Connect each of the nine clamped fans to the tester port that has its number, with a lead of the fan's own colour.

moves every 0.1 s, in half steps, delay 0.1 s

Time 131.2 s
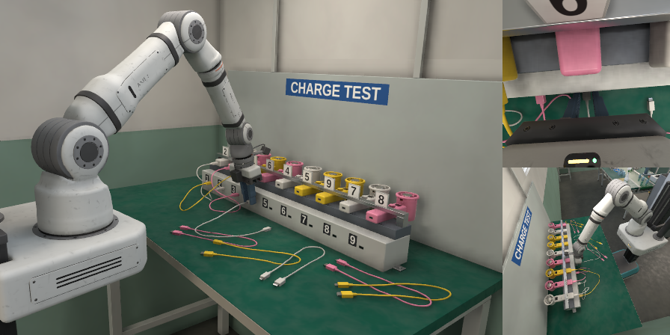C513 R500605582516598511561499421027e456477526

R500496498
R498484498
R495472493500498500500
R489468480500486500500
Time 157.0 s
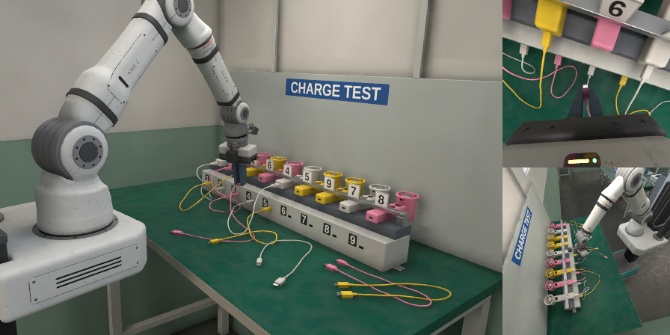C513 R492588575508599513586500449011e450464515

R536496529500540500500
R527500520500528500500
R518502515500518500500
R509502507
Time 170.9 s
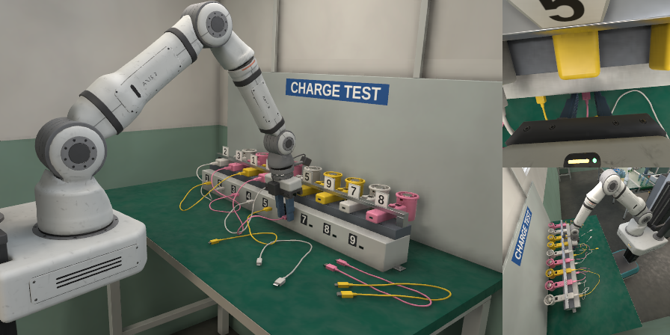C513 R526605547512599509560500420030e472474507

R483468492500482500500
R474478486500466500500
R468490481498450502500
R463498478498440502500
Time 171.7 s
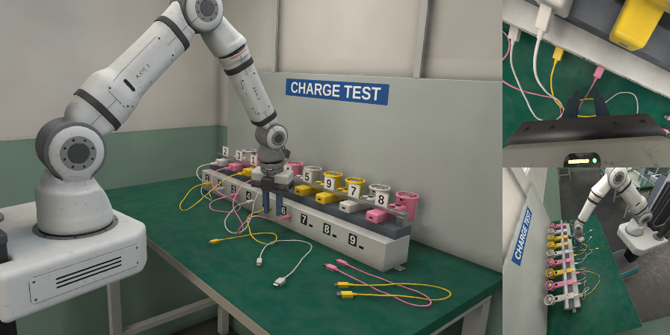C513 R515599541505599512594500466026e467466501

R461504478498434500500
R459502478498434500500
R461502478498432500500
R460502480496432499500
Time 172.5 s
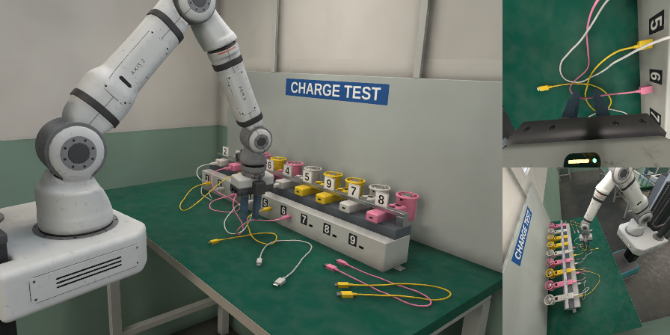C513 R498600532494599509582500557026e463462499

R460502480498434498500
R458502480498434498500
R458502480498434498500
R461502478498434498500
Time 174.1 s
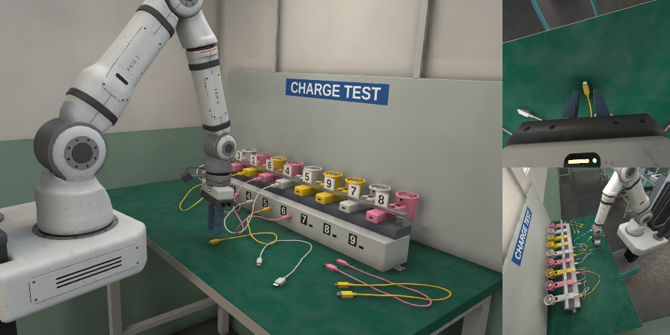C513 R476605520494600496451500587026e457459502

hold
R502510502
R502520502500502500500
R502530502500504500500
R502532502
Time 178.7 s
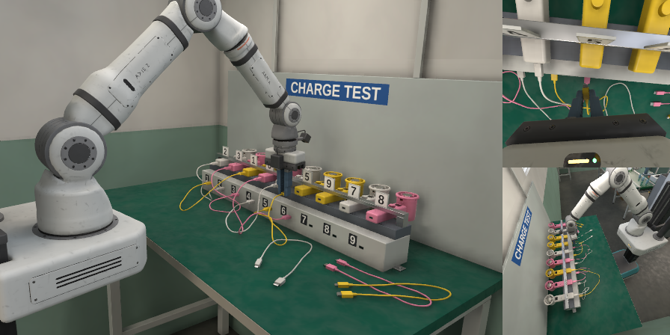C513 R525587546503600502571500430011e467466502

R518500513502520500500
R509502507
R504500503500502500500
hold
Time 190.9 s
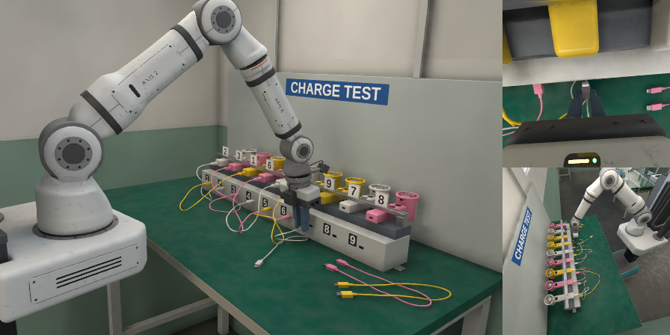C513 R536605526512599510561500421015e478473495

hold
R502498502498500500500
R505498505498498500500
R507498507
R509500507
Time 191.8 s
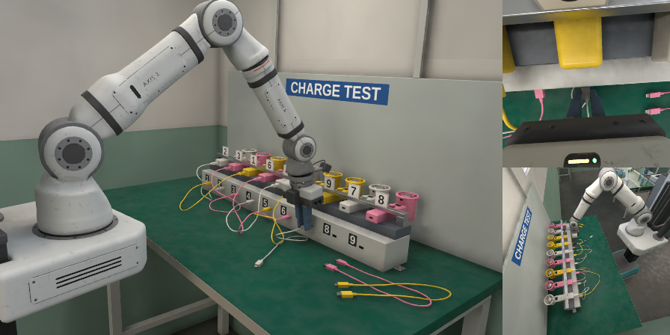C513 R538605528512599509562499422015e479474496

R524498518
R525498520505498495500
hold
hold
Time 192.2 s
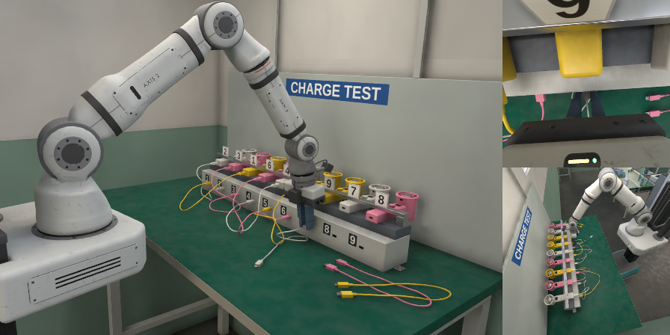C513 R539605529511599508562499422015e480475497

hold
R513498510503498494500
R507498505503498496500
R504498503500500498500
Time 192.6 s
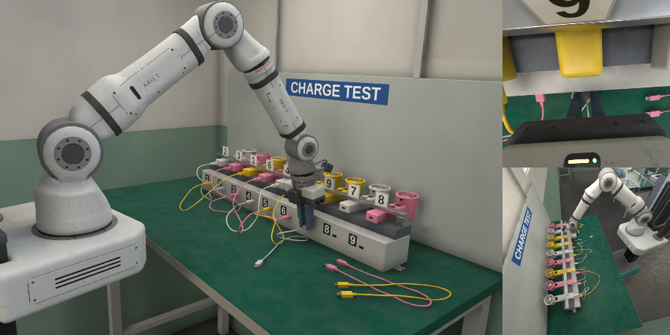C513 R539605529512599508562499422015e480475497

R500498500
hold
hold
R500498500500498500515
hold
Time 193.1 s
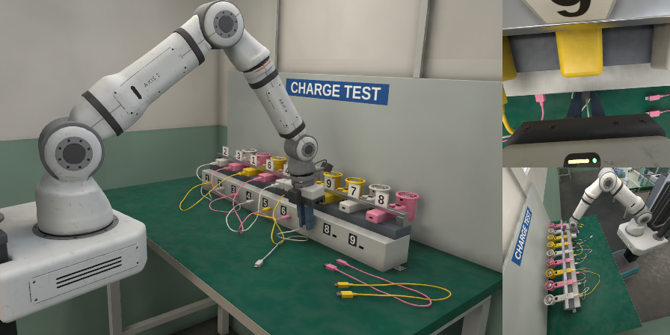C513 R539605529512599508562499422015e479475497

hold
hold
hold
hold
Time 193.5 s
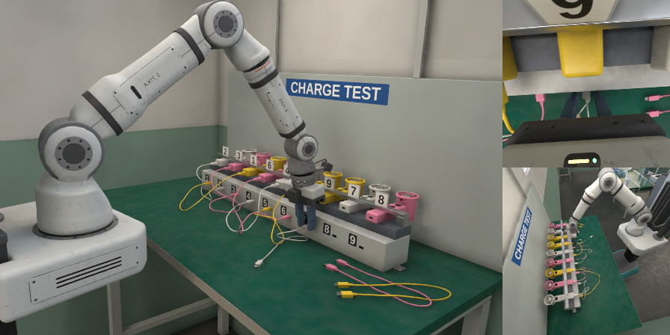C513 R539605529512599508563499422030e479475497

R498498500
R496486497
R495474493500498500500
R499470482500488500500
R504476470500474500500
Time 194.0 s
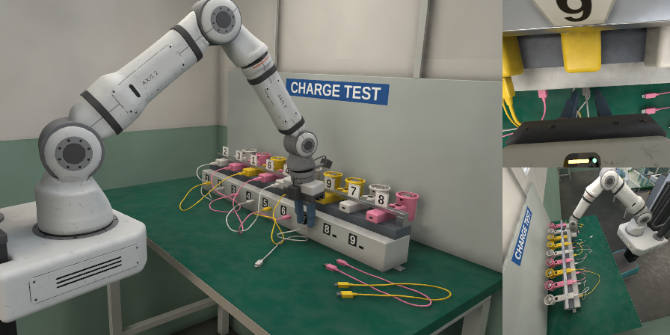C513 R538601528512599508564499423030e478473496

R508488457500458500500
R514496447502448500500
R516502442502442500500
R517504440500438498500
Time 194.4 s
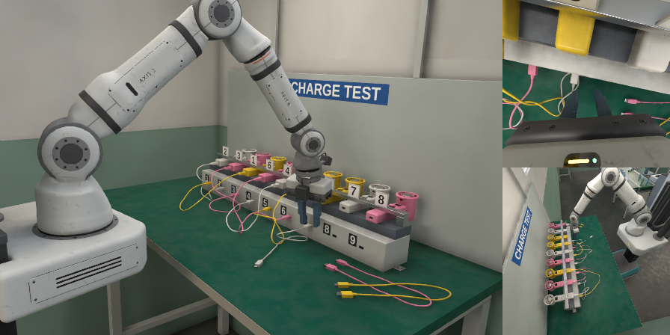C513 R540599519508599513584500446030e479470490

R517504440500436498500
R517504440500438500500
R517504440500438500500
R515504439500438500500
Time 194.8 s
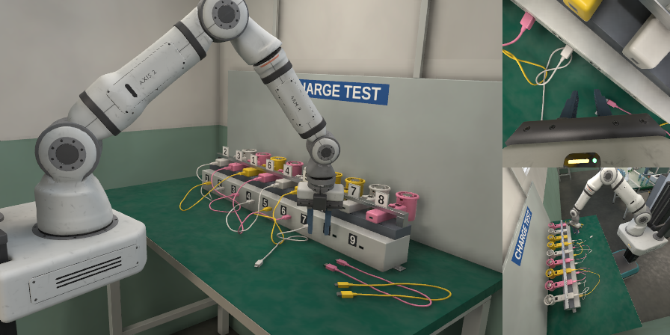C513 R544600506502599516599500488030e483472482

R515504439500438500500
R517506438500438500500
R516504442500440500500
R514506445500444500500
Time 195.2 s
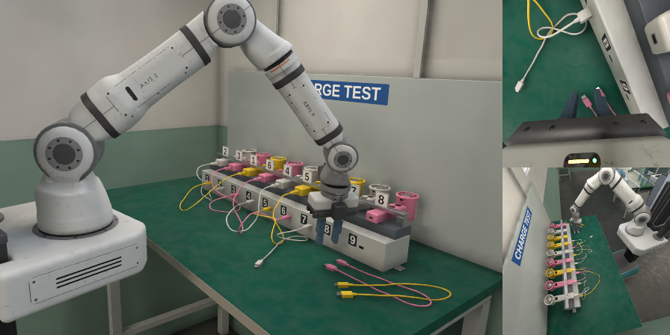C513 R547601495495599516596500527030e487475474

R510512461500450500500
R507518477500460500500
R503520490500472500500
R503514496500482500500
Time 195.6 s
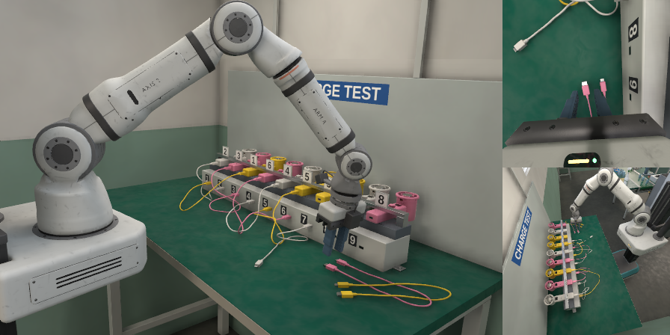C513 R549604487489598514579500561030e491479471

R498508500
hold
hold
hold
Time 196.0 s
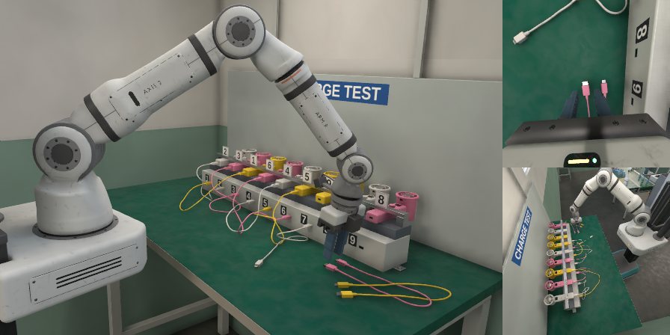C513 R549605486488598513576500565030e492480471

R500510500500498500500
R502520500500496500500
R502530498500496500500
R502532498500496498500
R500530498
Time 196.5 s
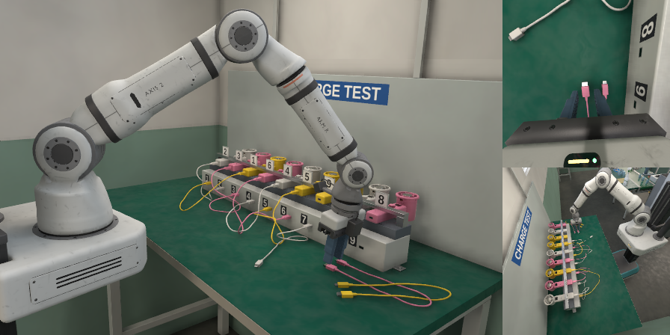C513 R549609486488598513574500567030e494483471

R500522500
R500512500
hold
R500500500500500500470
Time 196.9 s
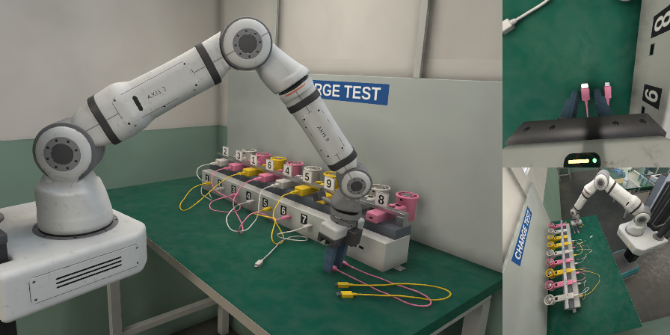C513 R549614486488598513573500568030e495486471

hold
hold
hold
hold
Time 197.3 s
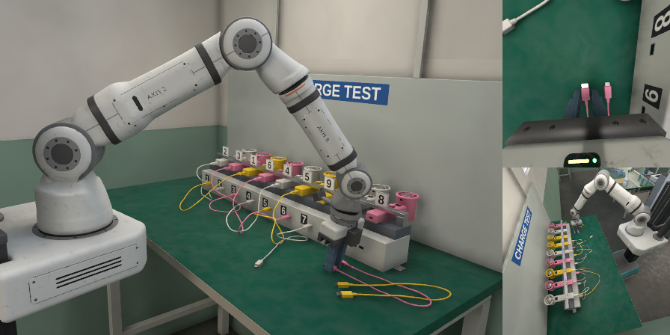C513 R549614486488598513573500568020e495486471

hold
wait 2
R500490500500504500500
R498478500500512500500
R498462502500522500500
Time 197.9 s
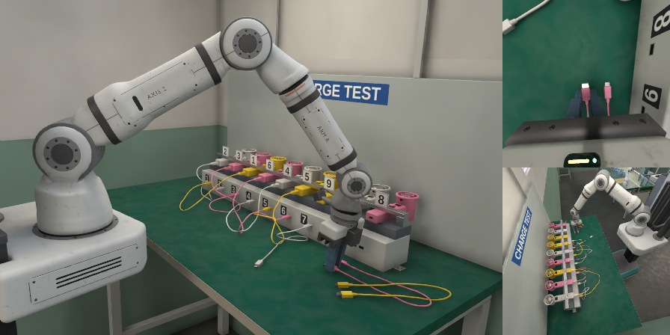C513 R549614486488598513574500568015e495485471

R499456506500530500500
R498466516500542502500
R497482524500554502500
R496494530500560500500
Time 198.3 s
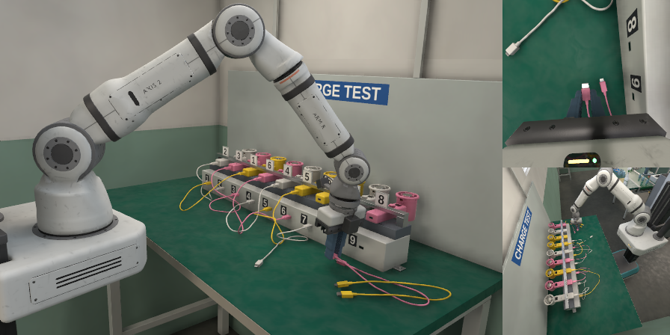C513 R549606488491598515587500550015e491479471

R494496529500562500500
R494496529500562500500
R494498529500560500500
R495498532500560500500
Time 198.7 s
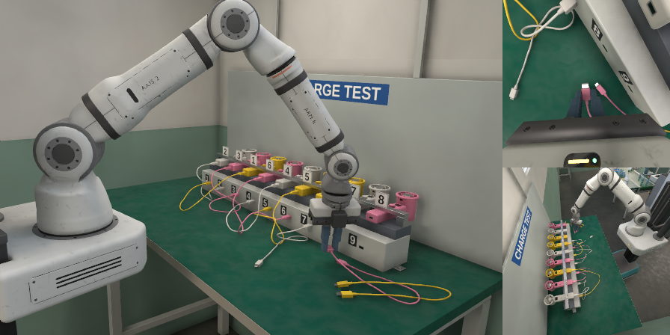C513 R548605494499599517600500508015e489476474

R495498532500562500500
R493498531500562500500
R494498529500562500500
R494496529500560502500
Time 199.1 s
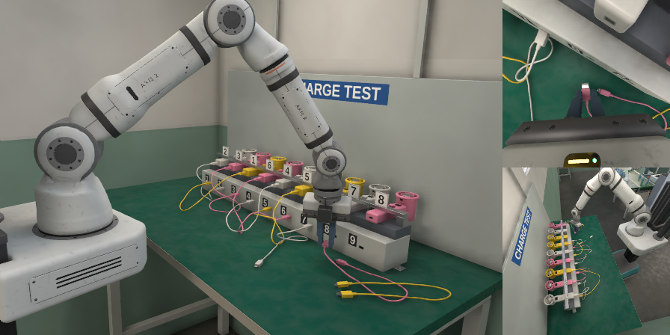C513 R547604500506599515593500464015e486474478

R496498530502558502500
R504500529502550500500
R513502524500540500500
R518502519500528500500
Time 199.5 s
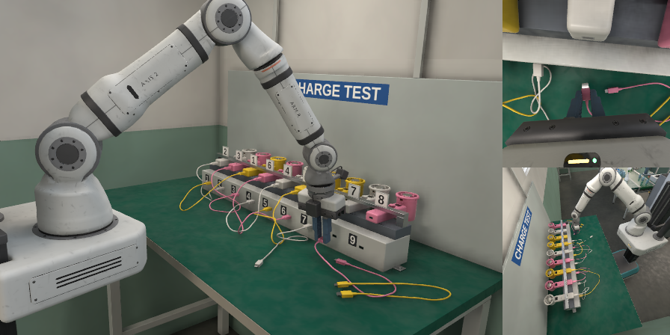C513 R546604506511599512574500433015e484474483

R514502512500518500500
R509502507
R502500502500502500500
hold
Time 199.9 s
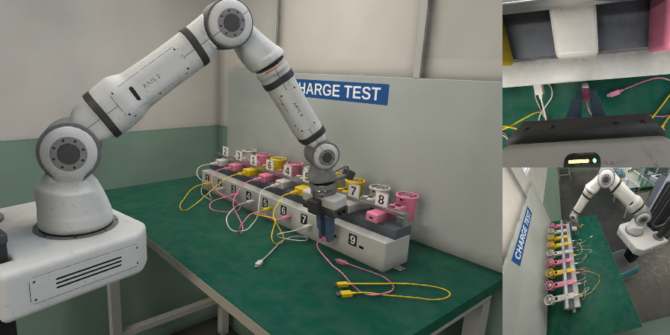C513 R549605509513599510561500421015e485475485

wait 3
R500500500
hold
hold
R504500503498502502500
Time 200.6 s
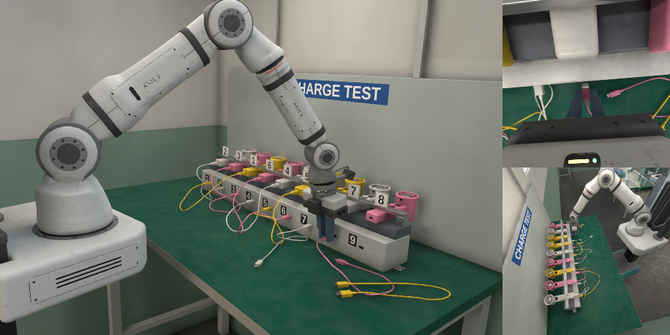C513 R549605509513599510561500421015e485475485

R505500505495502503500
R507500507
R507498507
R509498507
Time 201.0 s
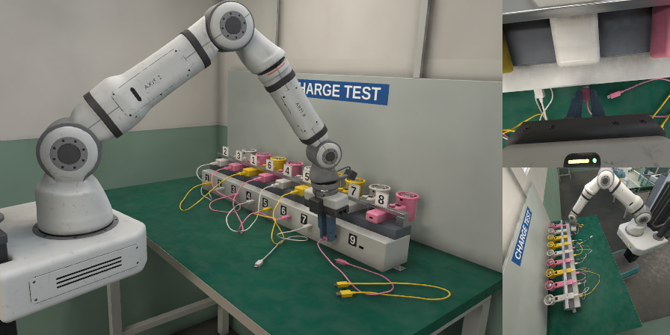C513 R550605510511599508560499420015e486477486

R511500508
R515500510501500496500
R520500515503500494500
R524500518
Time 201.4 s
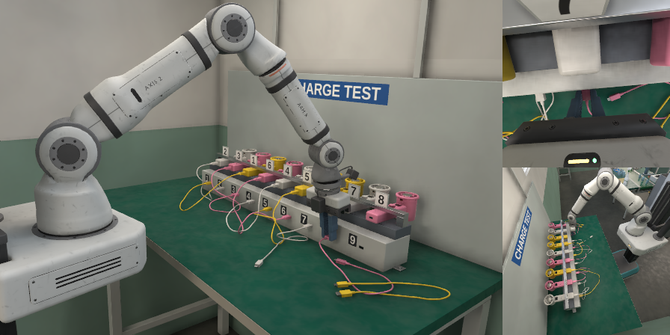C513 R552605511511599507560499420015e486478487

R525500520505500495500
R520500515
hold
hold
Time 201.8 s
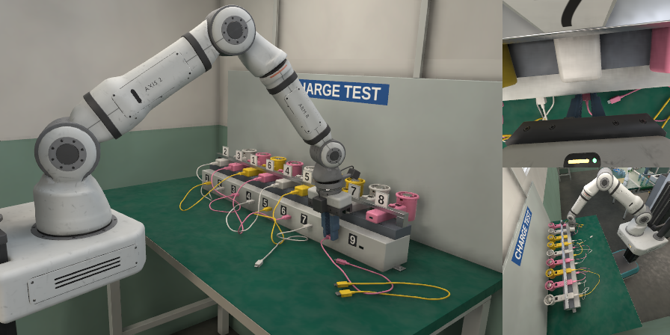C513 R553605512511599508560499420015e487479487

R513500510503500496500
R507500505
R504500503500500498500
R500500500
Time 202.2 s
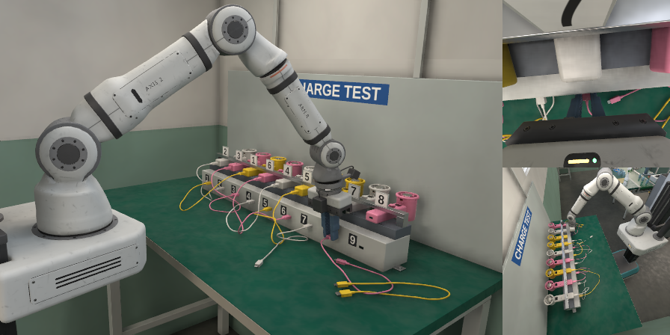C513 R553605512511599508560499420015e487478487

R500500500500500500500
hold
hold
R500500500500500500515
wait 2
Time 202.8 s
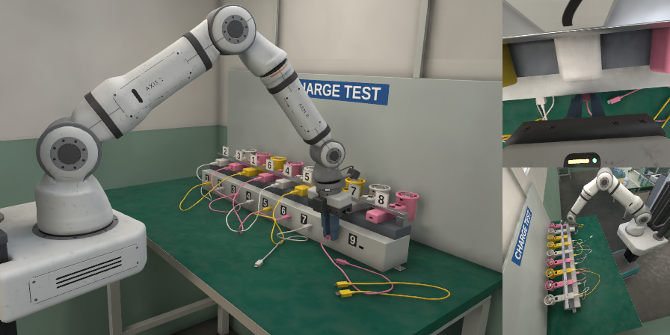C513 R553605512512599508560499420015e486478487

hold
hold
hold
R498498500500500500496
R495486495
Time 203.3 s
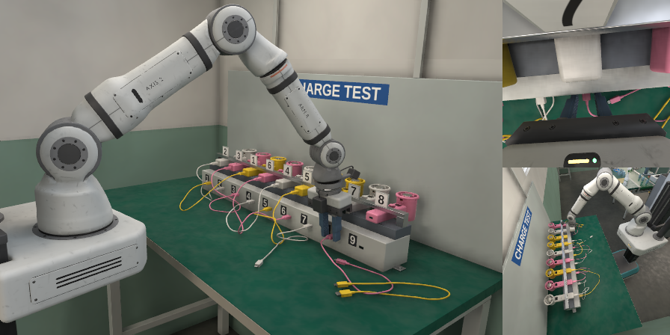C513 R553605512511599508560499420030e486478487

R489470490
R484452484500494500500
R481444477500484500500
R490460470500464500500
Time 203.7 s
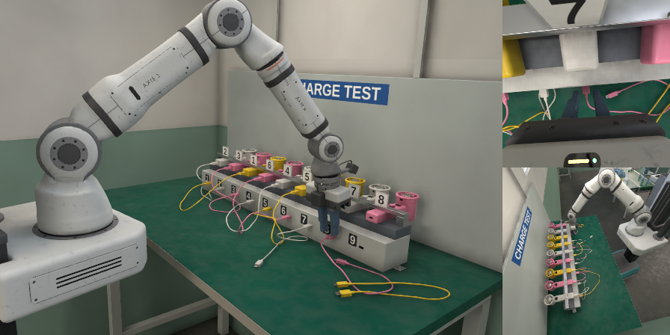C513 R551601511512599508561499421026e483474485

R501484466500446502500
R509498465498438502500
R511502467498436500500
R509502469500436500500
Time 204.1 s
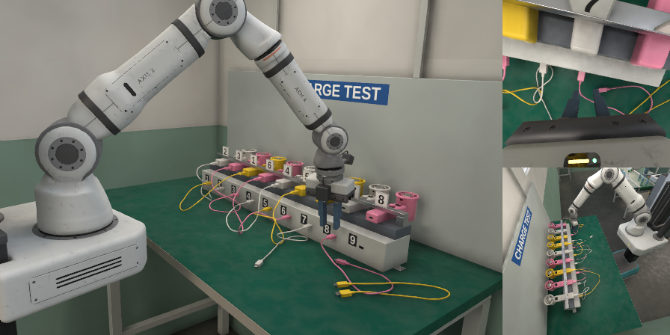C513 R550594504508599511584499446026e482470480

R509504469500436500500
R508508471498436500500
R506512475498434500500
R505520477498434500500
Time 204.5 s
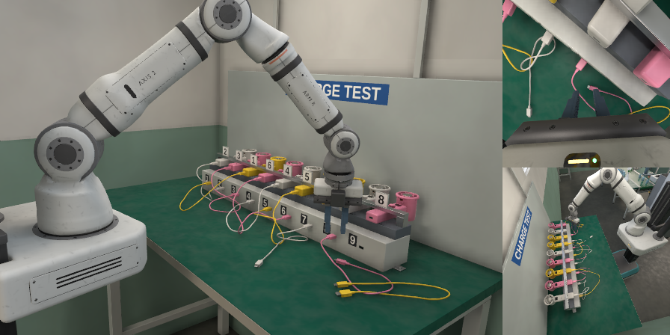C513 R552595497502599513599499489026e485473476

R507524481500436500500
R508526487498436500500
R509524493498436500500
R514518502498436500500
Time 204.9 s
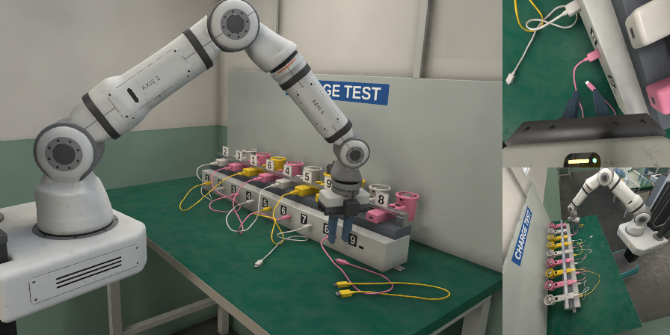C513 R553600493496599512594500535026e489477475

R517512510500438500500
R511512510500444500500
R505516505500454500500
R500516500500466500500
